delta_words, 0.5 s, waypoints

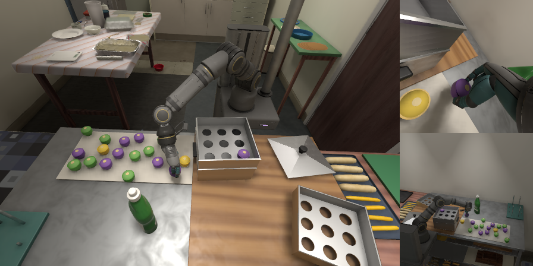R -68 601 369, -1 100 0, 27 0 -96, 27, tips 13 11 104, 12 64 105, 5 36 56. Base. Camera 1554, 3 73 68, 100 -4 0

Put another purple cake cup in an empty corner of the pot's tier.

R right 52 up 108 away 15 ccw 8 close 15t500507499i501492499m500500499
